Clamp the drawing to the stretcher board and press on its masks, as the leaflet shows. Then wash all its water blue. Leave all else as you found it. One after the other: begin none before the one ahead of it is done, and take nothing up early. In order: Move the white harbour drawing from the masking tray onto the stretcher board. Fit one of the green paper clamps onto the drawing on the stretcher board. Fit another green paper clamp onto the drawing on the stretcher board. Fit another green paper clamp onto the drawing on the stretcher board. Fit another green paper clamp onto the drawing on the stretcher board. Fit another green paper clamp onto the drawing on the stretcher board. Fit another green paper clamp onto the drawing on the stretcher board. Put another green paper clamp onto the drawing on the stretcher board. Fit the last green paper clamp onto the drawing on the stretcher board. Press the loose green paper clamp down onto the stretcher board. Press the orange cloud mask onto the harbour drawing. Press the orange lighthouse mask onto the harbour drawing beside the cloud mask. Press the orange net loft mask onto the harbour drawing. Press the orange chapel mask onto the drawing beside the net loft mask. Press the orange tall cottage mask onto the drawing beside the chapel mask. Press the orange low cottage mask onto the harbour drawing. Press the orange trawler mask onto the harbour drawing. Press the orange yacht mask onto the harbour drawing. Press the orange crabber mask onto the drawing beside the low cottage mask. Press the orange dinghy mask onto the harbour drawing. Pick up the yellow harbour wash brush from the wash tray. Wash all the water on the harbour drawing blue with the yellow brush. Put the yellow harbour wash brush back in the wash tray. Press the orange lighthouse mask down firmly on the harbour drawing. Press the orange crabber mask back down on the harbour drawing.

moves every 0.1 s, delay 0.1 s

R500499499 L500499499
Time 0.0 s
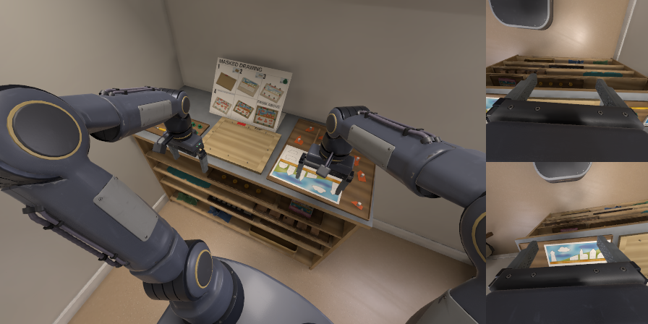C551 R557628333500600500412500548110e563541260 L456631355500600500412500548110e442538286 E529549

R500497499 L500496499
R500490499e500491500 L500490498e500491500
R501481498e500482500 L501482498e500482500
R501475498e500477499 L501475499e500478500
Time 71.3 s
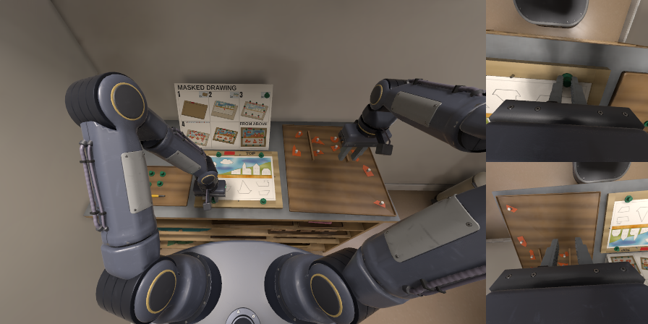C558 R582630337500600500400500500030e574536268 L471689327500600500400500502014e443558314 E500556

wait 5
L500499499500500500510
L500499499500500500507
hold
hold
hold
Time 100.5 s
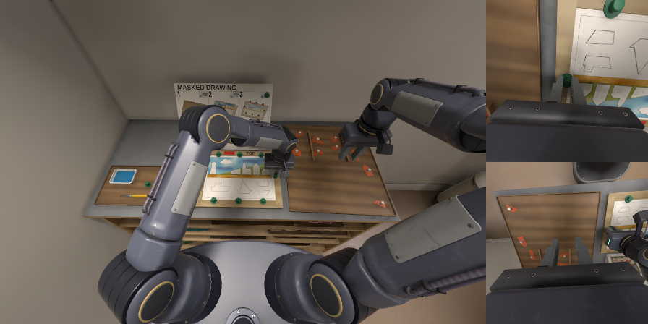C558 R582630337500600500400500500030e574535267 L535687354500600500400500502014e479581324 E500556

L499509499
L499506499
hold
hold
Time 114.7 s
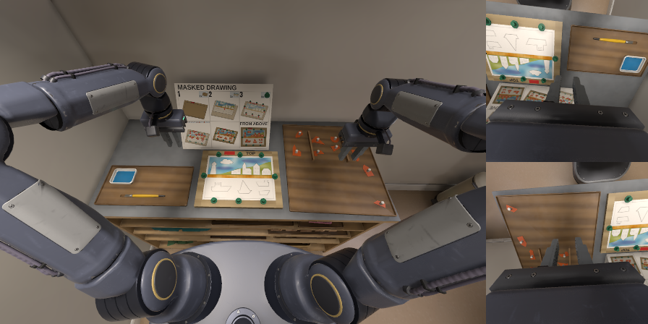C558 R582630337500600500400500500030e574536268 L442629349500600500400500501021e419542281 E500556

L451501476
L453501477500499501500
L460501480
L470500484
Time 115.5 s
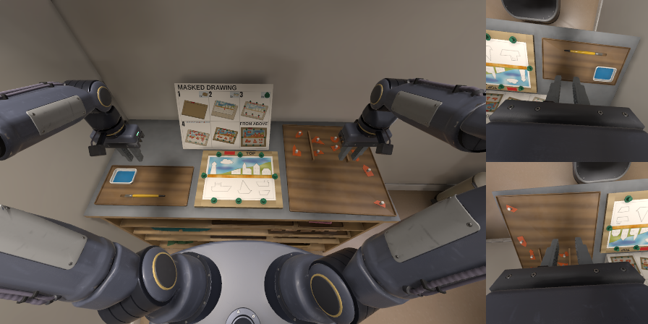C558 R582630337500600500400500500030e574536268 L416630337500600500400500500021e417538265 E500556

L510508502
L522517506
L532525510
L538529511e496510529
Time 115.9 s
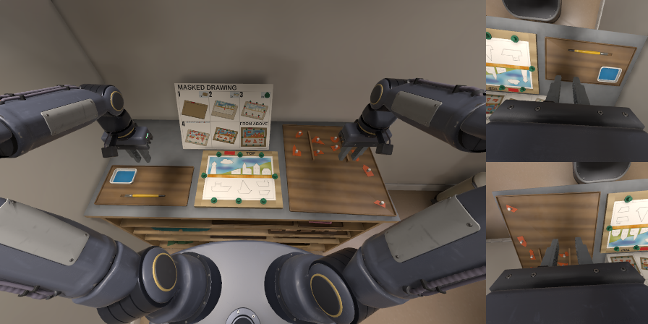C558 R582630337500600500400500500030e574536268 L424636339500600500400500500021e416540271 E500556

L540531512
L540532511
L540531511501501500500
L539531512
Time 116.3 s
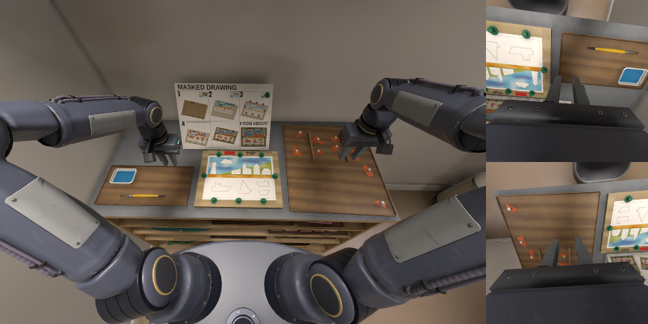C558 R582629337500600500400500500030e574536268 L441650345499600500400499500021e417545286 E500556

L540532512
L540532512
L541532512500501499500
L540531512
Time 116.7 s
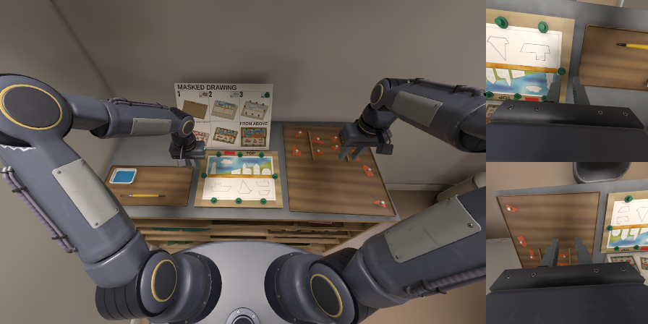C558 R582629337500600500400500500030e574536267 L459664350499600499400499501021e425553303 E500556

L539532512
L538532511
L529531508
L518531505
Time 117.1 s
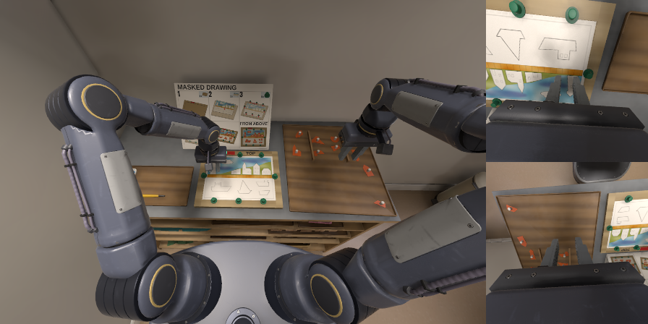C558 R582629337500600500400500500030e574535267 L473676354500600499400500502021e434560314 E500556

L509529502e510520517
L503524501e505517513
L500516500
L500509499
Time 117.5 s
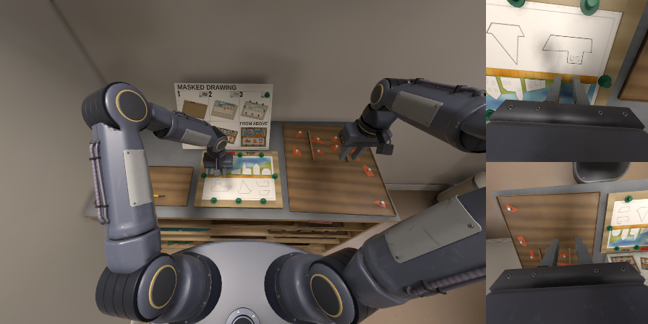C558 R582629337500600500400500500030e574536267 L476688356500600499400500502021e439568322 E500556

L500505499
L499504499
hold
L498503499
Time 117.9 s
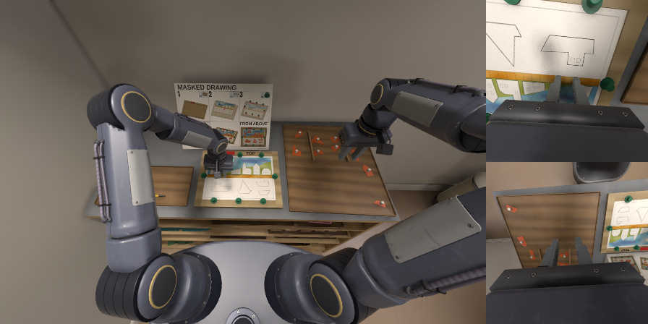C558 R582629337500600500400500500030e574536268 L476690356500600500400500502021e440570323 E500556

L497503499
L496503499
hold
L495503499
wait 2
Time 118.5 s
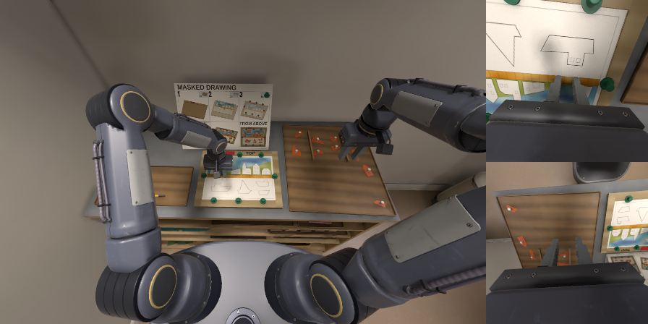C558 R582630337500600500400500500030e574536268 L476690356500600500400500502020e439570323 E500556

hold
L495503499
hold
L494503499
L493503499
L493504499
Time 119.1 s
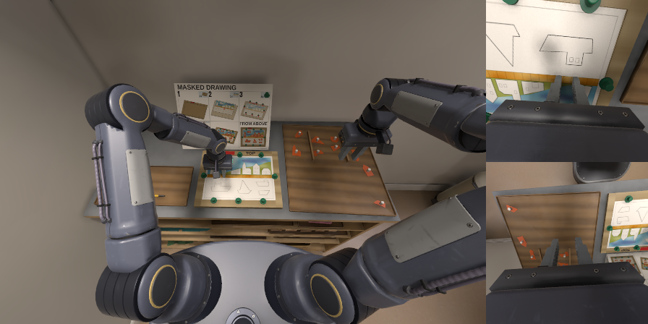C558 R582630337500600500400500500030e574536268 L476690356500600500400500502019e439570323 E500556

L493504499500500501500
hold
hold
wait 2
R490508502500500500495
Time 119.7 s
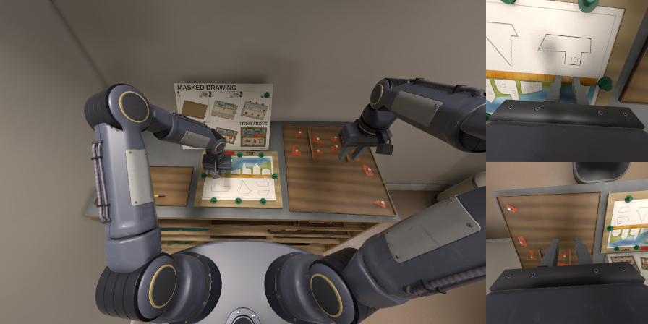C558 R582630337500600500400500500030e574536268 L475690356500600500400500502020e439570323 E500556

R480519506
R470528510
R466533511
R464535511501501500500
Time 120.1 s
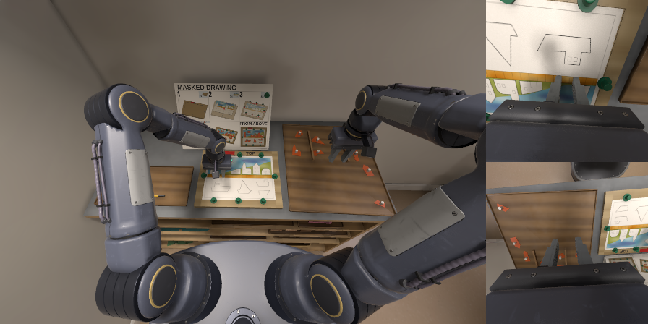C558 R575637340500600500400500500028e571536274 L475690356500600500400500502020e439570323 E500556

R463536511
R463536512
R464536512500500500500
R464535512
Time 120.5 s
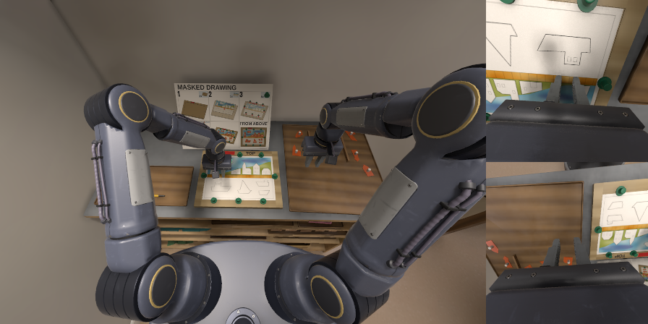C558 R558655346500600500400500501025e560542292 L475690356500600500400500502020e439570323 E500556

R464536512500501500500
R463537512
R465535512
R469530510
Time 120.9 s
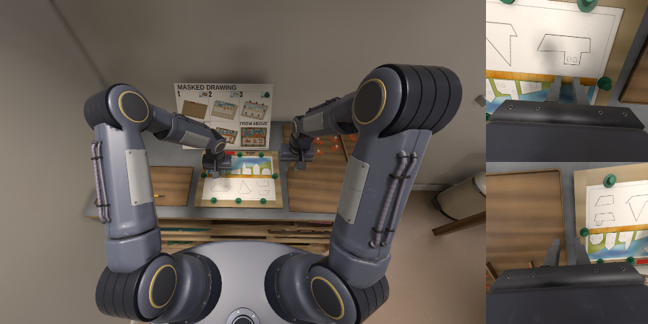C558 R545669351500600499400500502025e552548303 L475690356500600500400500502020e439570323 E500556

R477522507501500500500
R487512503
hold
hold
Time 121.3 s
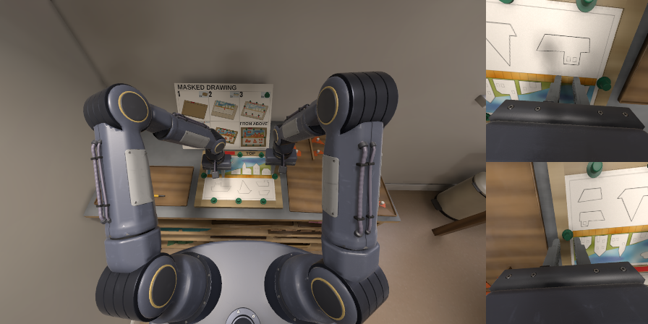C558 R535679354500600500400500502025e544555311 L475690356500600500400500502021e439570323 E500556

R500499499
R500501500
R500511501
R501521501
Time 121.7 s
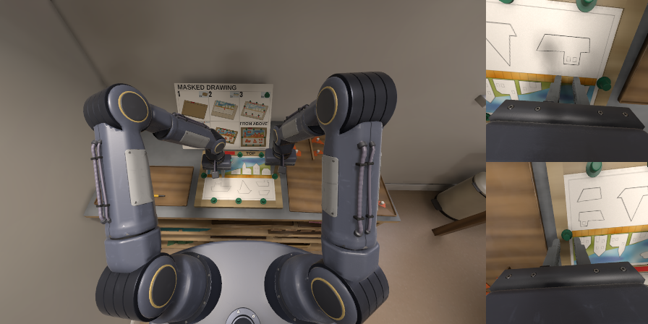C558 R535680355500600500400500502025e544557313 L475690356500600500400500502021e439570323 E500556

R500522501
R500517500
R500509500
hold
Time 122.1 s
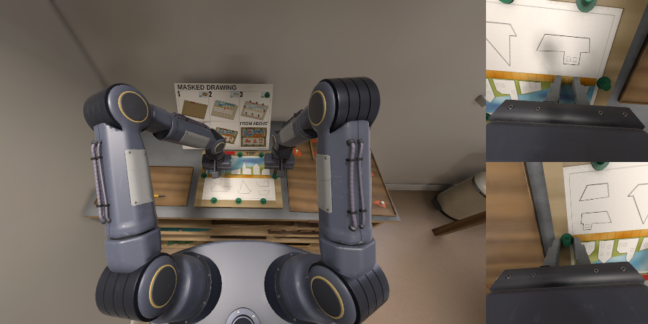C558 R535688355500600500400500502025e543562317 L475690356500600500400500502021e439570323 E500556

hold
R500499499500500500475
hold
hold
hold
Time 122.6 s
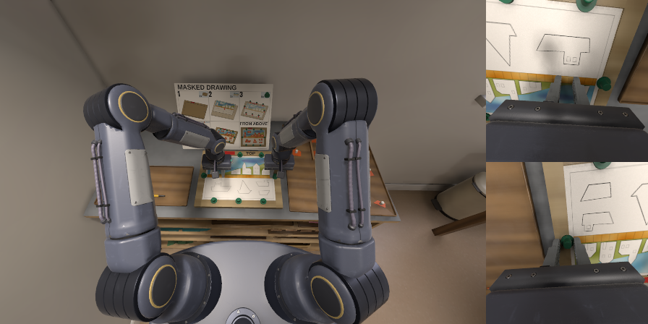C558 R535688355500600500400500502025e543562317 L475690356500600500400500502021e439570323 E500556

hold
R500499499
hold
R500501499
R500502499
R500503499
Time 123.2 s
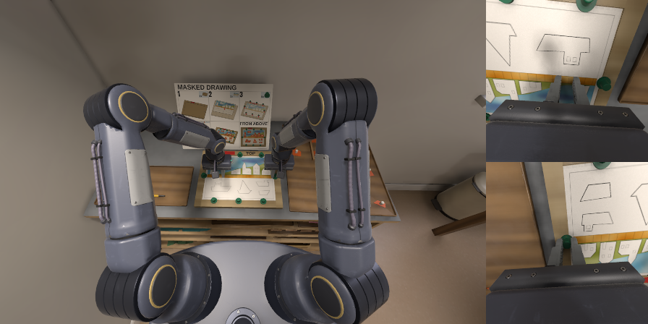C558 R535689355500600500400500502014e543562317 L475690356500600500400500502021e439570323 E500556

R500505499
hold
hold
R500500499
hold
hold
hold
R500499499
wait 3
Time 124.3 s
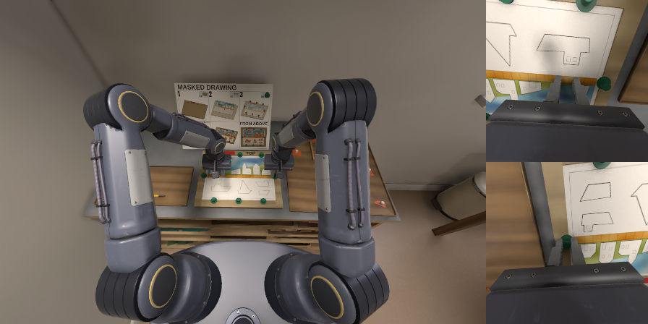C558 R535689355500600500400500502014e543562317 L475690356500600500400500502021e439570323 E500556

R500499499500500500516
L498501499
R500498499 L500497500
R500488499 L500486500
R500476499 L501474499
R500464499 L499467498
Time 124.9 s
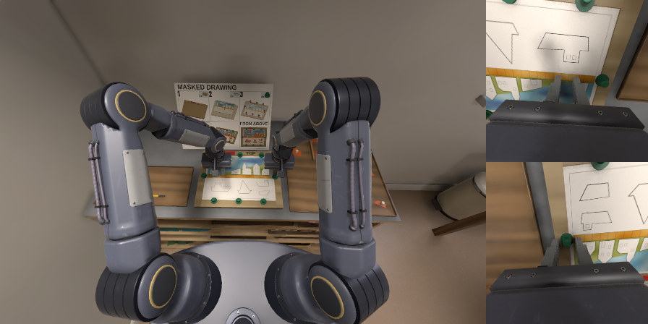C558 R535684355500600500400500502030e544558314 L475684356500600500400500502021e438566320 E500556

R501459499 L497466497500500500509
R500455499 L489464496
R500455499 L480466493
R499455499 L468467488
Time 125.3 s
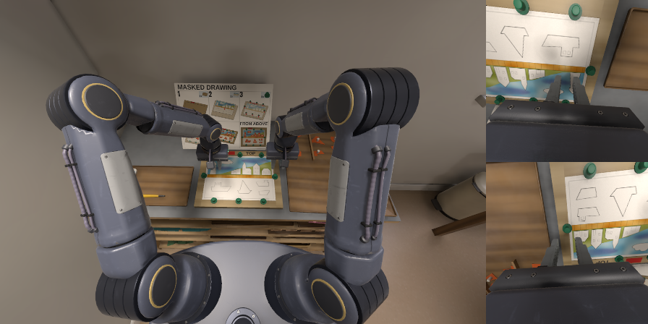C558 R535668355500600500400500502030e546551306 L472671355500600500400500502026e434560314 E500556

R500454499 L460467485
R500455499 L456467484500499500500
R500456500 L456468485
R500456500 L456468485
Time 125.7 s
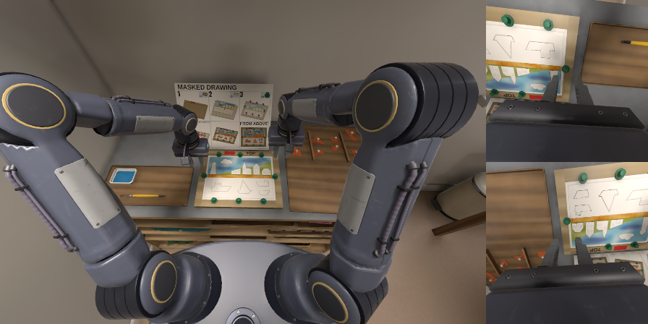C558 R535646355500600500400500502030e551541293 L452656349500600500400500501030e422548295 E500556

R502456498 L457468484
R512461494 L456468484
R524469490 L457468484
R538483485 L457468485500499500500
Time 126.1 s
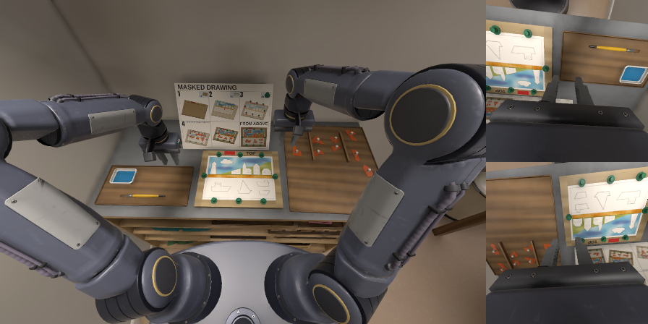C558 R540629353500600500400500502030e557537284 L434642342500600500400500501030e417542277 E500556

R548495480500499500500 L458468485
R552501478 L463472486499499501500
R552502479 L471478489
R552502479 L484488494
